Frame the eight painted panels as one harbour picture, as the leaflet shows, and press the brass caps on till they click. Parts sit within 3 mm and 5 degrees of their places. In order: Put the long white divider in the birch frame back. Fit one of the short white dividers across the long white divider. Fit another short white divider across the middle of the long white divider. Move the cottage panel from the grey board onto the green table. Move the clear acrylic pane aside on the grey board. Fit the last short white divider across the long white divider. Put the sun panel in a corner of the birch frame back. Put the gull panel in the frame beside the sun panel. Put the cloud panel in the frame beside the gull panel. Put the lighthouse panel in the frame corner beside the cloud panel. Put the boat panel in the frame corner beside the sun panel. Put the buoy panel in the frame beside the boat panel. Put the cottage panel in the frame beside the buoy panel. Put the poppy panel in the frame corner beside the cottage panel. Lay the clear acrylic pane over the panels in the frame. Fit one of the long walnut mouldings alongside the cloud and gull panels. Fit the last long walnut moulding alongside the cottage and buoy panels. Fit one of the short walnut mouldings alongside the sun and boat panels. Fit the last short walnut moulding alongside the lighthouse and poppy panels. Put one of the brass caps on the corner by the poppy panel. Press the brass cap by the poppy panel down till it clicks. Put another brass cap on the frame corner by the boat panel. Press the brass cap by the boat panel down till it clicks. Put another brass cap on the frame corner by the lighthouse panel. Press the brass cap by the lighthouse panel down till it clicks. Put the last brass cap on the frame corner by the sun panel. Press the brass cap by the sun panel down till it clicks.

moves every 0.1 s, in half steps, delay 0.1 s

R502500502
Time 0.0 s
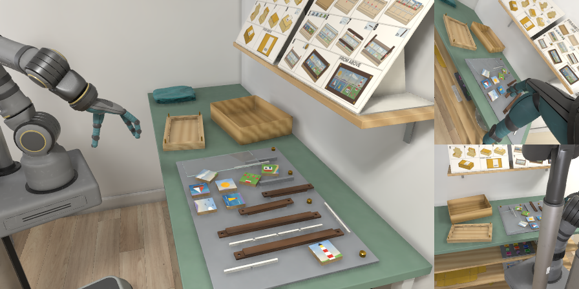C527 R437587427500600500586500552081t513490603i518589604m503590605e351537453

R502504502
R502518502e500518500
R502536500e500536500
R502558500e500552500
R502568500e500558500
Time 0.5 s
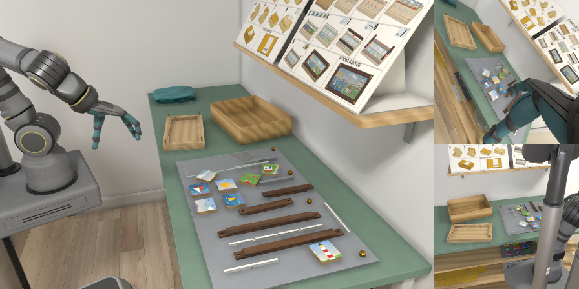C527 R437589427500600500586500552081t513490603i518589604m503590605e351538453

R502568502e500560500
R502566502e500560500
R502560502e500560500
R502554500e500560500
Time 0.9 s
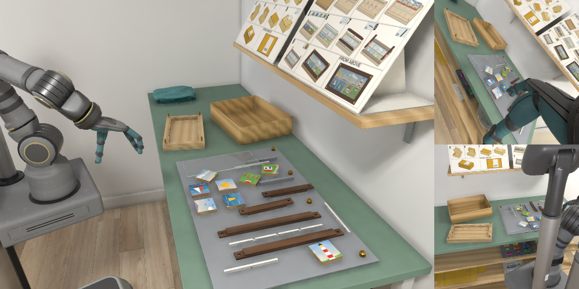C527 R437599427500600500586500552081t513490603i518589604m503590605e351547453

R502538500e500554500
hold
hold
hold
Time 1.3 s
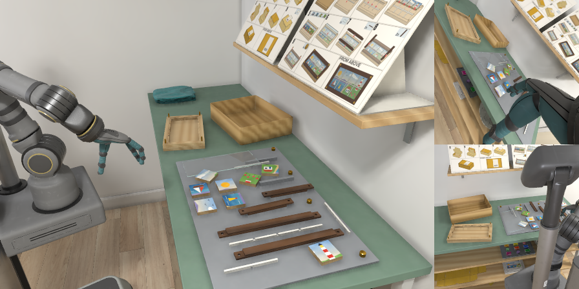C527 R437606427500600500586500552081t513490603i518589604m503590605e351555453

hold
hold
R504506511500496500500t500505501i500495501m500494500
R508510525500490500500t500511501i500489501m500489500
R517518552500478500500t500511501i500487501m500488500
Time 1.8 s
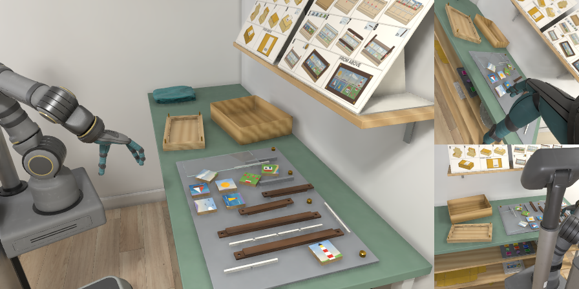C527 R437606427500600500585500552081t513493604i518585605m503586605e351556453

R525526577500466500500t500512500i500489500m500488500
R537536607500450500500t500511500i500489500m500488500
R545544632500438500500t500511500i500490500m500488500
R549552652500430500500t500512500i500489500m500488500
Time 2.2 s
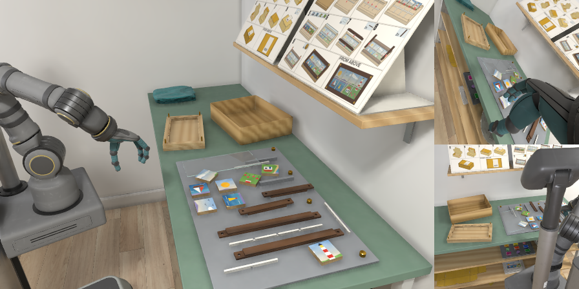C527 R441610438500600500575500566050t513507605i518570606m503570605e352556452

R550554662500426500500t500511500i500488500m500488500
R545556667500424500500t500510500i500487500m500488500
R540558670500424500500t500510500i500493500m500495500
R530560671502422500500t500504500i500495500m500495500
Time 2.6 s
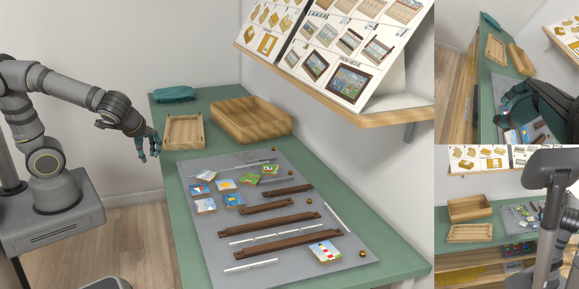C527 R448618461500600499545501589023t513520605i518555606m503556606e363554453

R522560673502420500500t500505500
R512560673502418500500t500503499i500496499m500498499
R504560674502416500500t501509498i500494498m500496499
R495562671502416500500t500501500i500501500m500499500
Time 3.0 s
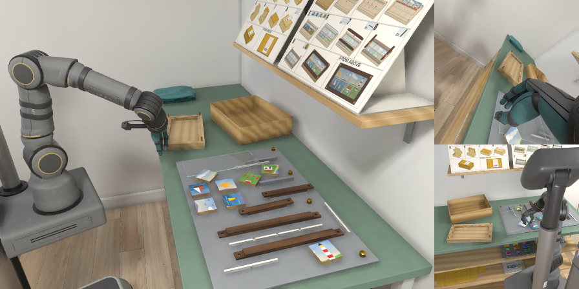C527 R452627487500600499505501600013t513526604i518551605m503552605e379553463

R490562666502418500500
R488556650502426500500
R488548632502436500500i500501500m500501500
R491536599500452500500
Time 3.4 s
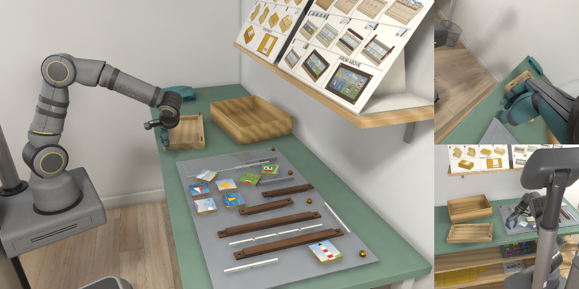C527 R451636511500600500465500594013t513527605i518552606m503552605e391558477

R494526570500466500500
R497514539
hold
hold
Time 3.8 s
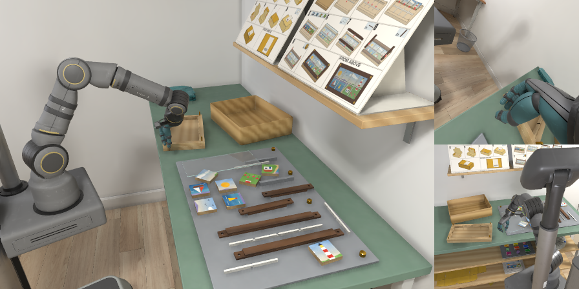C527 R450640522500600499448501586013t513526605i518552605m503552605e396562484

R500500502
hold
hold
B501498499
B503491496
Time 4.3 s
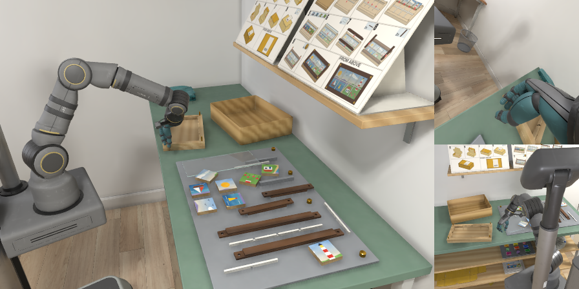C527 R450640523500600500448500585013t513526605i518552605m503552605e397562485

B505482492
B508471487
B511462483
B514453479
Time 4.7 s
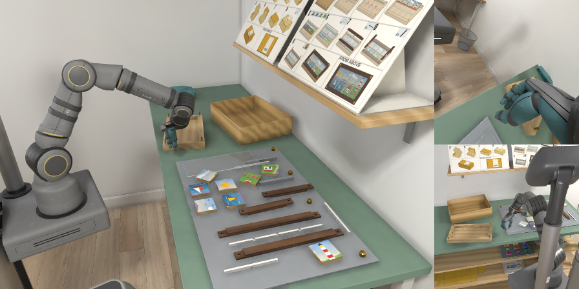C527 R458640515500600500450501587013t513526605i518552605m503552605e402562479

B516445475
B517439472
R502500498 B518434470
B519431469
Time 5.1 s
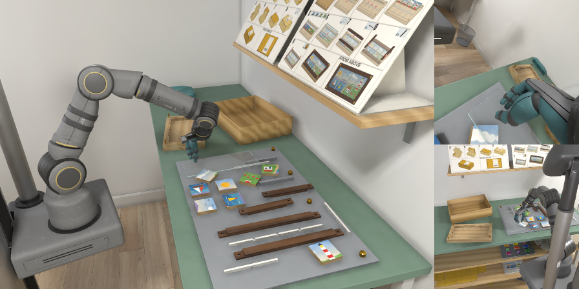C527 R479640491500600500456500590013t513526605i518552605m503552605e420562461

B520428468
B520428468
B519429468
B518432469
